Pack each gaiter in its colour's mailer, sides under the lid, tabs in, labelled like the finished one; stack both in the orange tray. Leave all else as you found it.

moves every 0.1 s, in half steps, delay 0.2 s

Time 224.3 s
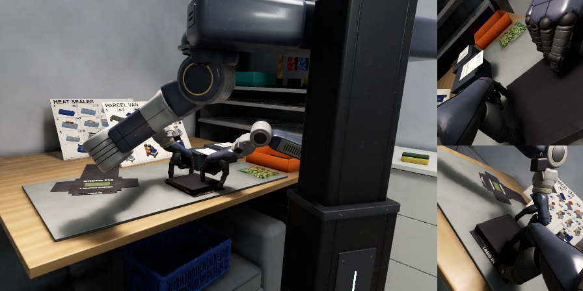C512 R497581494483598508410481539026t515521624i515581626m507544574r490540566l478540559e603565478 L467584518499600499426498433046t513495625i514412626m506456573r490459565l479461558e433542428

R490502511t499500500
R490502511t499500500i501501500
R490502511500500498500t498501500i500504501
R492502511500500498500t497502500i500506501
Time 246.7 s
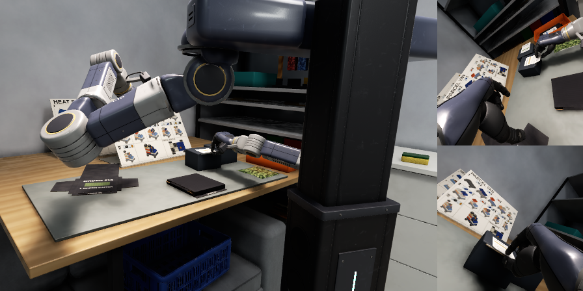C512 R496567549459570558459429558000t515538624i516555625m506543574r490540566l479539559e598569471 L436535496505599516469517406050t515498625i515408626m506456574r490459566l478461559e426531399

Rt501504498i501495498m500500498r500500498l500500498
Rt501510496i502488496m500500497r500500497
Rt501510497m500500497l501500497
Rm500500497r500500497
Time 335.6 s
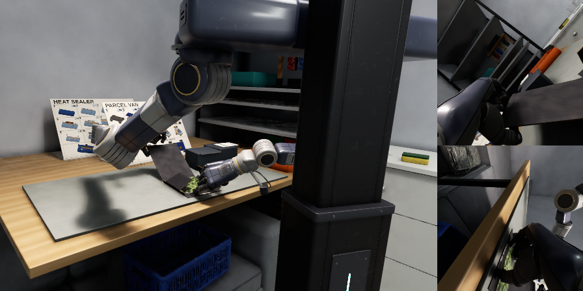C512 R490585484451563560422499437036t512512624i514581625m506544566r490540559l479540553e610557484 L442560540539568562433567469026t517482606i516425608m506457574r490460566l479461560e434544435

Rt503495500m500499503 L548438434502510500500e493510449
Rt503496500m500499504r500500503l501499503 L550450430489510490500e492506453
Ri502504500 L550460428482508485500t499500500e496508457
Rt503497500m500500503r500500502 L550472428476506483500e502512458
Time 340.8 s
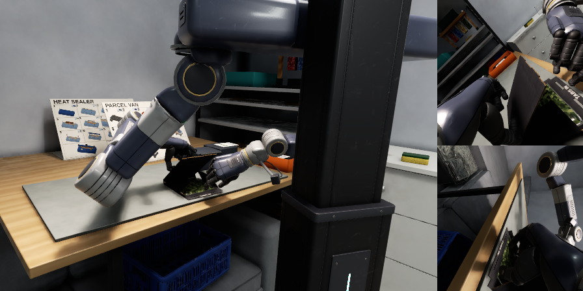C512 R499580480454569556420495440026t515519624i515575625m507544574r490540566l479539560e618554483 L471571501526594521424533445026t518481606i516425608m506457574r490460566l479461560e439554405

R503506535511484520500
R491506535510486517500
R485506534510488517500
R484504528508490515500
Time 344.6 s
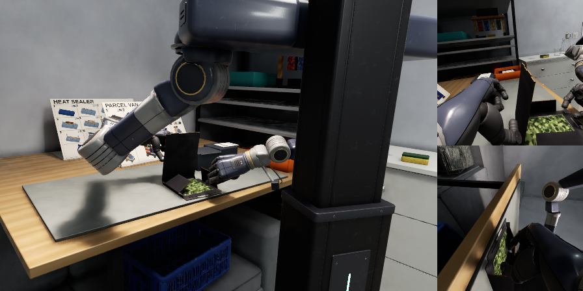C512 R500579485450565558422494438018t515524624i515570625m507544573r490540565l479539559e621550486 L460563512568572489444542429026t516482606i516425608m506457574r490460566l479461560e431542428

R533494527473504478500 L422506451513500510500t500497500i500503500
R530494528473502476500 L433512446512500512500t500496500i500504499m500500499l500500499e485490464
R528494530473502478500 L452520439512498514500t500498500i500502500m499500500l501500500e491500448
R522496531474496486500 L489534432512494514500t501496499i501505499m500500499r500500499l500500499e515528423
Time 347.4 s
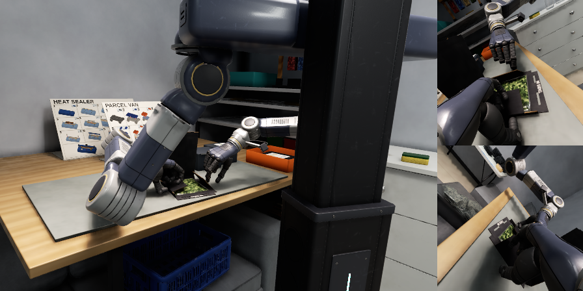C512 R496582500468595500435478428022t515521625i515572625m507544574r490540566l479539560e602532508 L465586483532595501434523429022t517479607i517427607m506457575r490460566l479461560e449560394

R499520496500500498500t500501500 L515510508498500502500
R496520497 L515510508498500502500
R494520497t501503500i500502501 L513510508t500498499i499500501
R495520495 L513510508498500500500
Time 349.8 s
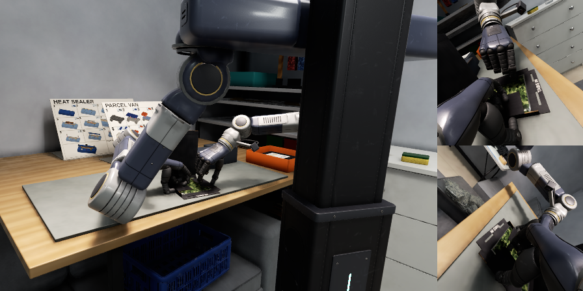C512 R490582496472596504432484428032t517508625i516566624m507544570r490541563l479540557e595528511 L470588486530595498433520429020t517479606i518432605m506456571r490459563l478461557e448560396

Lm500500501r500500501l500500501
R495502491m500500501
R495492493
R499480496
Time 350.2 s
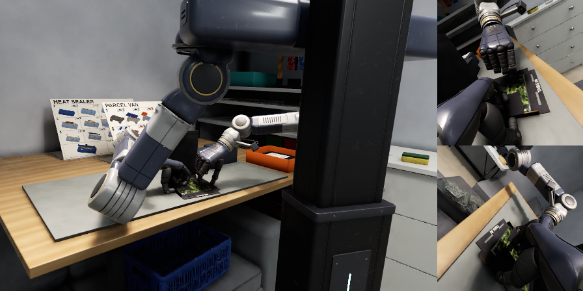C512 R490582496472596504432483428033t517507625i516566624m507544570r490541563l479540557e595528511 L470588486530595498433520428019t517479606i517432605m506457573r490459564l479460558e448560396

R512474504495500505500t499518499i499499500
R530474516493500509500t500512499i500497500m500500499
R547476527490502513500t500498501i499506501m500499503r500499503l500499503
R552478531488502512500i499507501e557514482
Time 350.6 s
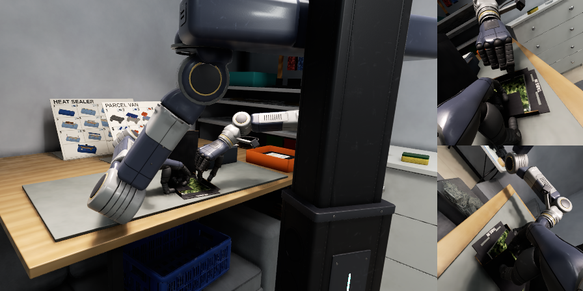C512 R491577496470595502433480429015t515525624i516566624m507544571r490541563l479540557e600529510 L470588486530595498433520429019t517478606i517432605m506457573r490459565l479461558e448560396

R535486521493500509500l500500502
Rm499501502l500500501
Rt500499500
R500502498500500500500 L500502498500500500500
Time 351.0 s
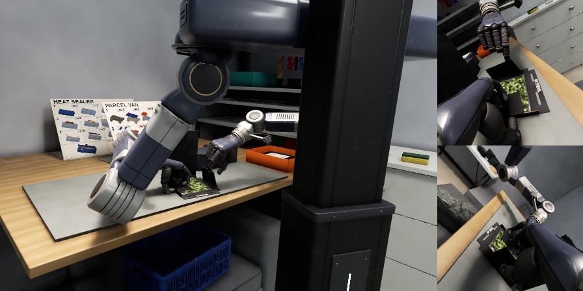C512 R499573501462593496434470431021t515522624i515572625m507543574r490540566l479539560e608531507 L470588486530595498433520428019t517478606i517432605m506457573r490459565l479461558e448560396

hold
hold
hold
hold
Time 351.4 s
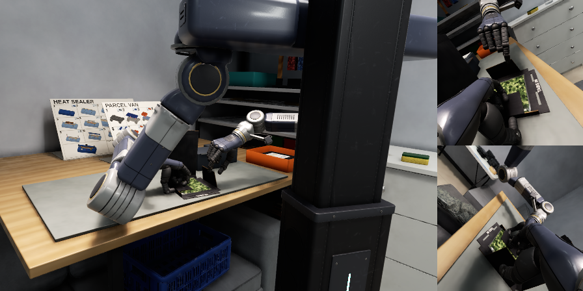C512 R499573501462593496434470431022t515521624i515573625m506544575r490540566l479539560e608531507 L470588486530595498433520429019t517478606i517431606m506457573r490459565l479461558e448560396

R528502516497500504500 L500506500
R554502532495500505500 L502508500
R563502537493500507500e541508479 L502510500
R558502536493500505500 L502512500500498502500
R535504523495500503500
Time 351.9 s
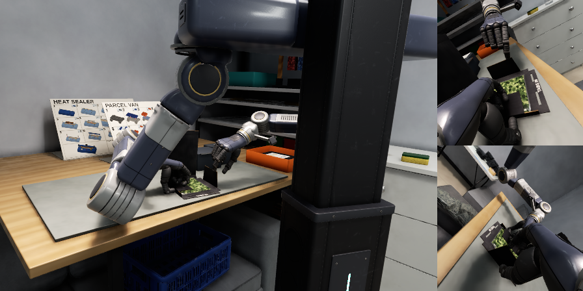C512 R506573505460591494435467432022t515521624i515573625m506544575r490540566l479539560e615534503 L470588486530595499433520429019t517478606i517432606m506457573r490459565l479461558e449560396

L500512498
L500512498498500500500
hold
hold
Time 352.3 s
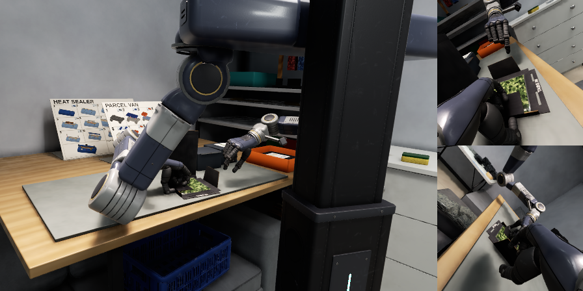C512 R512573509457590491436463433022t515521624i515573625m506544575r490540566l479539560e617535501 L470588486530595499433520428019t516478606i517431605m506457573r490459565l479461558e449560396

hold
hold
R500502500
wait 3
Rt500499500i500502500
Rt500492501i500510501
Rt500480501i500519501
Rt500474500i500527499
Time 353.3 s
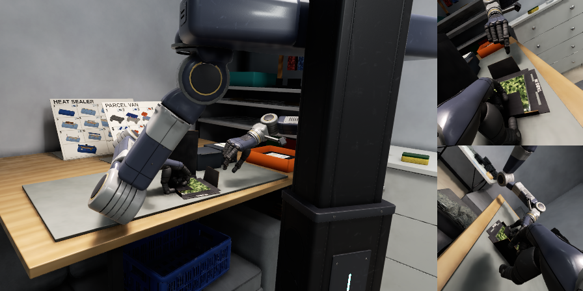C512 R512573509458590492436464433023t515521624i515574626m506544575r490540566l479539560e617535502 L470588486530595499433520428019t516478606i517431605m506457573r490459565l479461558e449560396

Rt500475498i500521498
Rt500484497i500513497
hold
hold
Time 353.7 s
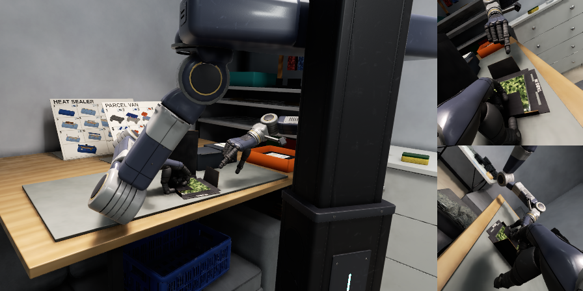C512 R512573509458590492436464433066t515492624i515602625m506544575r490540566l479539560e617535502 L470588486530595499433520428019t516478606i517431605m506457573r490459565l479461558e449560396

hold
hold
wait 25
R500506500t500508502i500492502
R498508500498500500500t500516501i500484500
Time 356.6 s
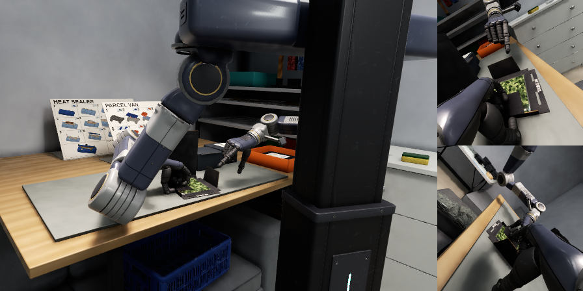C512 R512573509458590492436464433072t515488623i515605624m506544575r490540566l479539560e617535502 L470588486530595499433520428019t516478606i517431605m506457573r490459565l479461558e449560396

R498510498498500502500t500516499i500484498
R500510498t500512495i500488492
R500510500500500502500t500509489i501488483
R500510500498498502500t501511485i501489486
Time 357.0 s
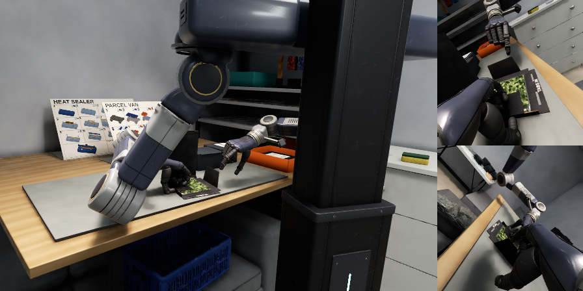C512 R512575509457590491436462433045t515505623i515587622m506544575r490540566l479539560e616536501 L470588486530595499433520428019t516478606i517431605m506457573r490459565l479461558e449560396

R498510498t501510487i501490491
R498510498t501508492i501497498
R500510500500500502500t500503497i501497499
R500510500498500502500t500502499
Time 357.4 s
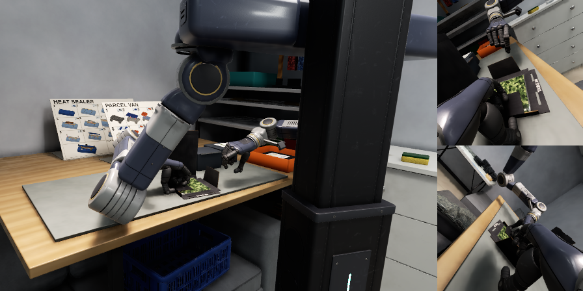C512 R511576509456589489437461433026t516517607i516574608m506544575r490540566l479539560e615537501 L470588486530595499433520428019t516478606i517431605m506457573r490459565l479461558e449560396

R498508500498500502500t500504499i500496499m500500498r500500499l500500499
R498508498t500502500i499499500m501500500r499500500
R500510498500500502500t500503499i500497499m500500499
R500510498498500502500t500500501i500501500m500500501r500500501
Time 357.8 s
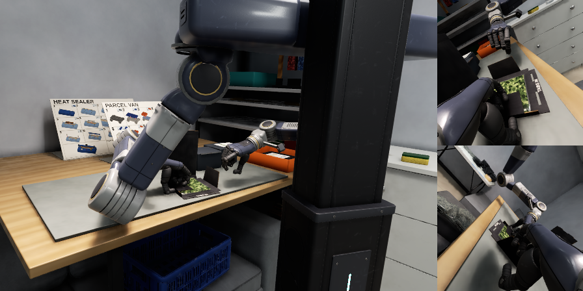C512 R511578509455589488438460433021t516521606i517571607m506544574r490540565l479539559e615539500 L470588486530595499433520428019t516478606i517431605m506457573r490459565l479461558e449560396

R498510500
R498510500500500502500
R500508500500500502500i500501501l500500501
R500508500498500502500
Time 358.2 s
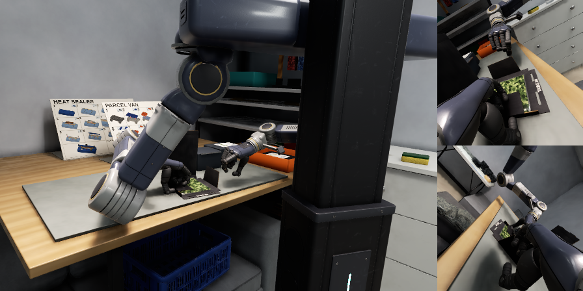C512 R510580509454588487438458434022t516521607i517572607m506544574r490540566l479539559e614540499 L470588486530595499433520428019t516478606i517431605m506457573r490459565l479461558e449560396

R498510498t500500499
R498510498500498502500e497498504
R500510498500498502500e499496504
R496510497
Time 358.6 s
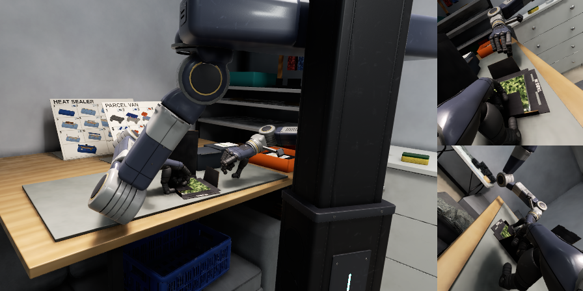C512 R510582508453587486439457434022t516521606i517573608m506544575r490540566l478539560e613541499 L470588486530595499433520428019t516478606i517431605m506457573r490459565l479461558e449560396

R480508487503502496500
R463504477507504491500
R457502474510502489500
R459504476512504488500e476474527
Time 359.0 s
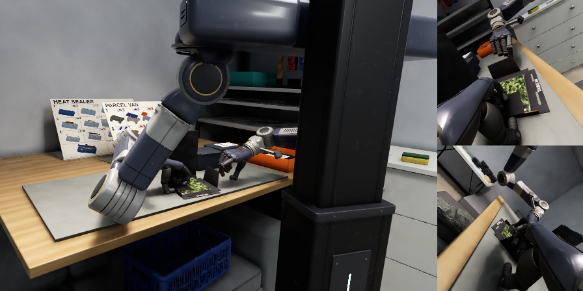C512 R506583506456589488437460433022t516521606i517573608m506544575r490540566l478539560e611541500 L470588486530595499433520428019t516478606i517431605m506457573r490459565l479461558e449560396

R463508477512506486500e476466529
R467514479512504486500
R470518482512504489500
R474520482509502493500
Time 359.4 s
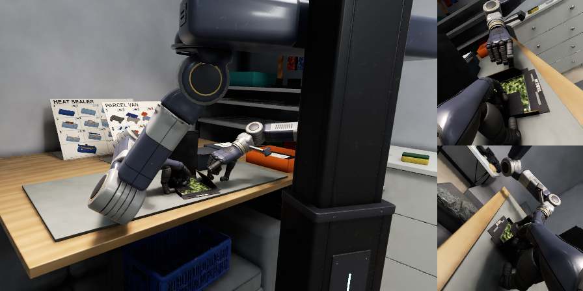C512 R497585501465594498432473432022t516521606i517572608m506544575r490540566l478539560e605535505 L470588486530595499433520428019t516478606i517431605m506457573r490459565l479461558e449560396

R484522488505502495500
R491522495
R498518500503502496500
R500516500505500495500i499502502
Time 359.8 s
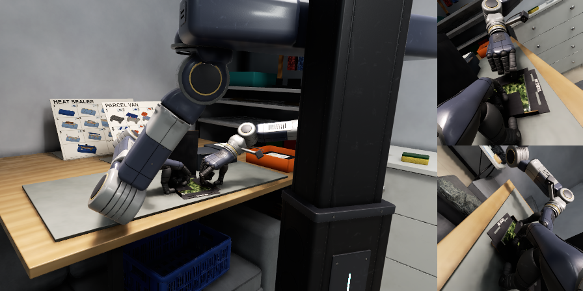C512 R493588499469595502429478432021t516521606i517571606m506544575r490540566l478539560e600534507 L470588486530595499433520428019t516478606i517431605m506457573r490459565l479461558e449560396

Rt500500501
hold
Ri499503504
hold
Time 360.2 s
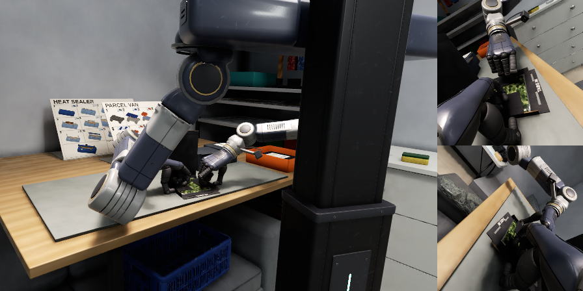C512 R493588499471596504429481432021t516522606i517571605m506544575r490540566l478539560e599533507 L470588486530595499433520428019t516478606i517431605m506457573r490459565l479461558e449560396

Ri499504505
R498514500
R494516497i498504505
R491516495t501499500i498505505
R489514494502502498500e487490508
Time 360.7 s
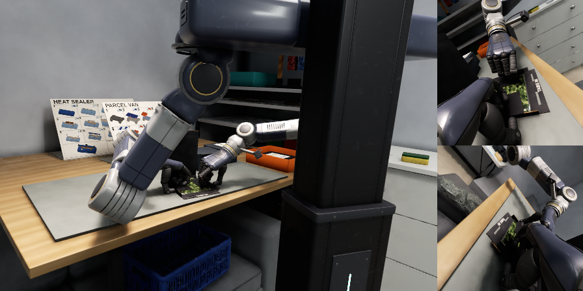C512 R493588498471596503429481432021t516521607i517570606m506544575r490540566l478539560e599533508 L470588486530595499433520428019t516478606i517431605m506457573r490459565l479461558e449560396

R487514492503502496500i498507506
R487514490503500496500i498508506
Rt499502500
Ri497509506
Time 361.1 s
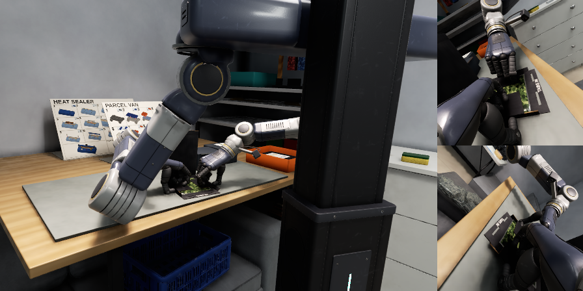C512 R491588498472596505428482433023t518518607i517570606m506544575r490540566l478539560e597532509 L470588486530596499433520428019t516479606i517432605m506457573r490459565l479461558e448560396

Rt498504499i498509505
Ri498510505
Rt497504498
Rt497505498i497510505
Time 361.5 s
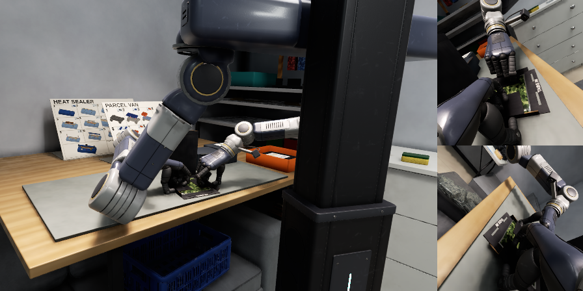C512 R491587498472596505428482433023t518519607i517571607m506544575r490540566l478539560e597532509 L470588486529596499433520428019t516479606i517432605m506457573r490459565l479461558e449560396

Ri498510505
R493518493
Ri498509505
R493516493503500496500
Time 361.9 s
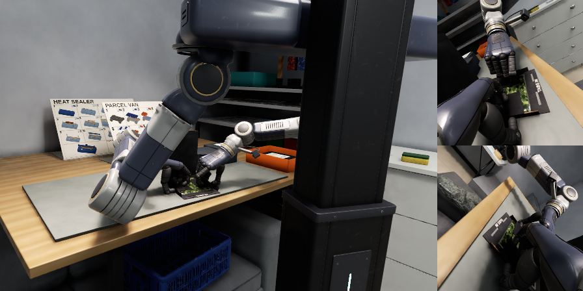C512 R491587498471596505428482433023t517521606i517573607m506544575r490540566l478539560e597532509 L470588486530596499433520428019t516479606i517432605m506457573r490459565l479461558e448560396

R491516493503500494500
R489514492505500495500
R489512490505500495500i498508505
R487512490505500495500t498504499
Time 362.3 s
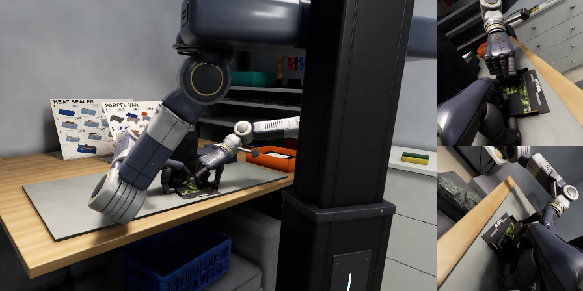C512 R490587498473596506427483433024t517520606i516574608m506544575r490540566l478539560e596531509 L470588486529596499433520428019t516479606i517432605m506457573r490459565l479461558e448560396

R487512490t498505499i498506504
R489512492503498496500
Rt499504499i500499501l501500499
Rt499505498i501494498m500500498r500500498l501500498
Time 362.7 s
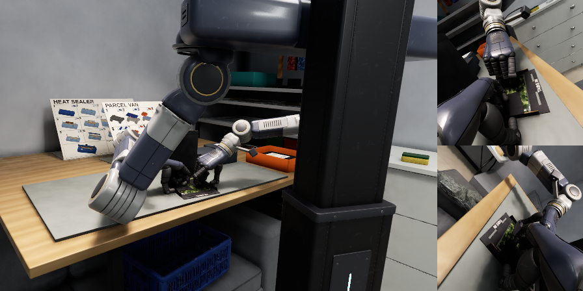C512 R489587497474596507427486433026t517519607i516576609m506544575r490540566l478539560e595529510 L470588486530596499433520428019t516479606i517432605m506457573r490459565l479461558e448560396

Rm500500497r500500497l500500497
Ri501494498m500500497
R499506496497498504500t499505499m500500497r500501498 L498506500503500496500
R501494496488494514500l500500499 L494492501510502489500
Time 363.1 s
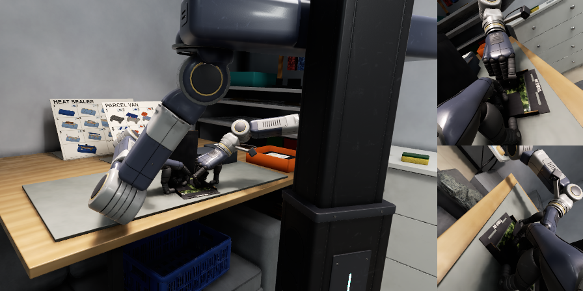C512 R489587497475597508427487433025t518518606i517572607m506544572r490540564l479539557e594529510 L470588486530596499433520428019t516479606i517432605m506457573r490459565l479461558e448560396

R505482497479492523500i500499500 L490480503517502482500
R510474499476492527500t499501500i499503500m500500501r500500501l501500501 L492472503519500478500
R516468498485496522500t499497501i499507501m500500503r500500502 L487466494518504484500
R521464493505508507500t498496501i499508501m500500504l500500502e538482501 L469460476518512499500t500500499i500497500m500500501r500501501l500500501
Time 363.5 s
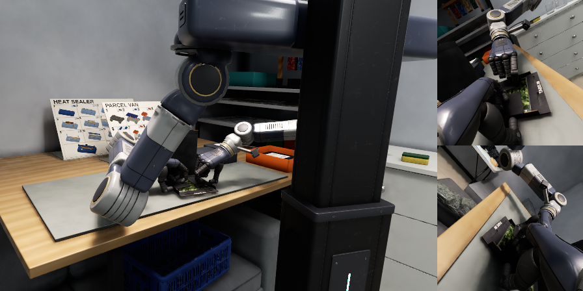C512 R489584497462592494433468433021t517521606i517570607m506544570r490541563l479539557e599538505 L468584487540591508436534431020t517479607i517430607m506457573r490459565l479461558e451562396

R522464485521520495500t499495501i499507501r500500502l500500502e543440524 L450456467521516509500t499503500i499495500
R520470474525524491500t500491509i499512513 L445454474521516511500t500503500m500500501
R513478467527520496500t500488516i499514518 L450454493519514507500
R504488468526514500500t499490515e496422530 L459458517520508501500t500501500
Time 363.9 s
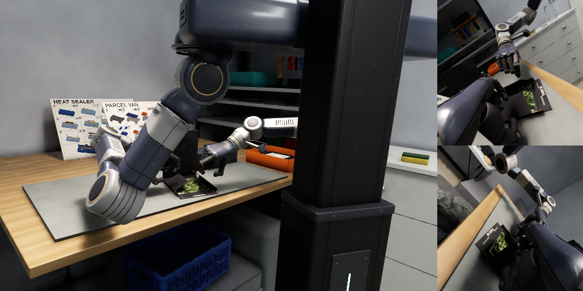C512 R494576494462592509426475438033t515514609i515581611m506544574r490541565l479539559e607529508 L458574482539591517428541444024t516481606i516426607m506457574r490460566l479461559e447558394

R502498470524510503500t500494508e487444520 L467462534523506497500
R499502465523508505500t502498503e494510499 L470462542525504495500
R497502461525508508500t501499501e500576474 L467456546525504495500
R495500463529510508500t500498500e496602459 L465452550525504495500
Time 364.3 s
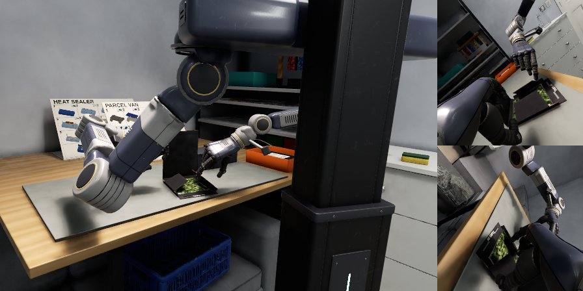C512 R494574488462588529421486440049t516504624i515592626m506544574r490541566l479539559e606521512 L450564489541586530426551456025t516482606i516425607m506457574r490460566l479461559e440554399

R494500459533510507500t498498500e483600451 L462448555529504494500
R492500454535512507500t499499500e471592448 L457444561531506492500
R492500454537512509500 L453442564531506494500
R494500457535512509500 L458446559529504494500
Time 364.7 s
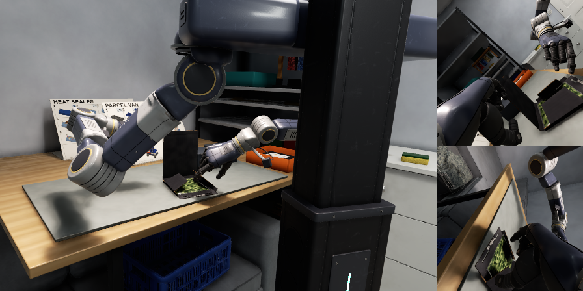C512 R492573479460576552417495444051t515502625i515591626m506544574r490541566l479539559e603543501 L441552502546576546427562471026t516482606i516425607m506457574r490460566l479461559e432548410

R498500473522508505500 L477468535519502497500
L497490510
L504500499
R502502500502500500500
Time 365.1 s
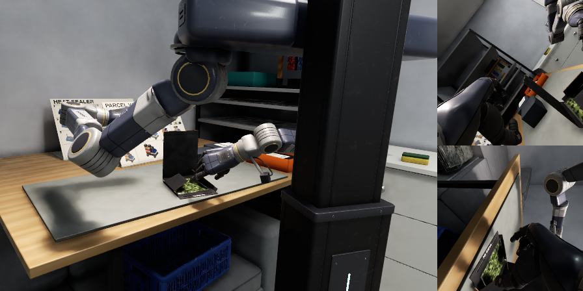C512 R491572474461565565414500449050t515502625i515591626m506544574r490541566l479539559e598553493 L435544511550567555428567482026t516482606i516425607m506457574r490460566l479461559e429543419

R502502500
hold
L502502498
hold
R504502499
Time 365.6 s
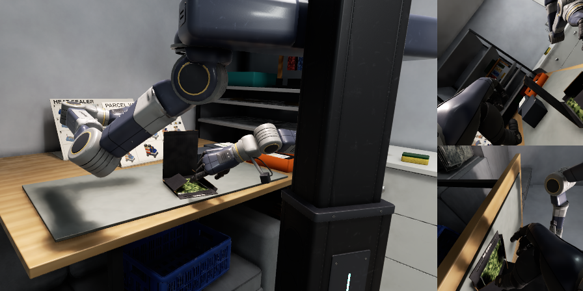C512 R491572474461565566414500449050t515502625i515591626m506544574r490541566l479539559e598553493 L435544511549567555428567482026t516482606i516425607m506457574r490460566l479461559e429543419

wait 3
Rt500499500i500502500
Rt500494500i500507500
Rt500489499i500511499
Rt500488498i500511498
Rt500491498
Rt500495499
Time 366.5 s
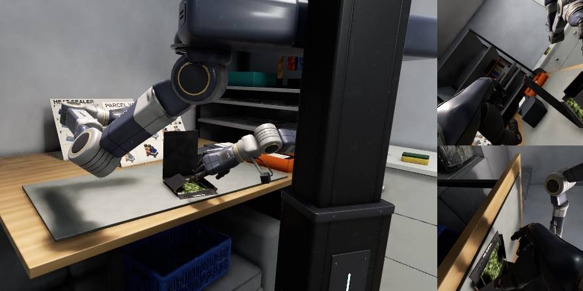C512 R491572474461565566414500449063t515494624i515601625m506544574r490541566l479539559e599553493 L435544511549567555428567482026t516482606i516425607m506457574r490460566l479461559e429543419

hold
hold
hold
R492508499500506500500t500505501i500496501 L516500512502504500500e492488513
R482516500500512500500t500510502i500490502 L529500524502508500500
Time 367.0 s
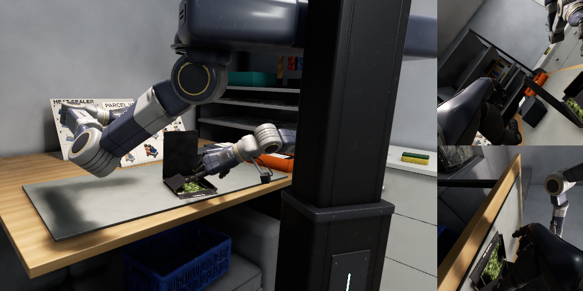C512 R491572474461565566414500449072t515488623i515605624m506544574r490541566l479539559e599553493 L435544511549567555428567482026t516482606i516425607m506457574r490460566l479461559e429543419

R483522504 L535500527500508500500
R491524509t500507501i500493501 L535500523500506500500
R496526512t500504500i500495500 L534500519500504500500
R496526512t500503500 L531500512
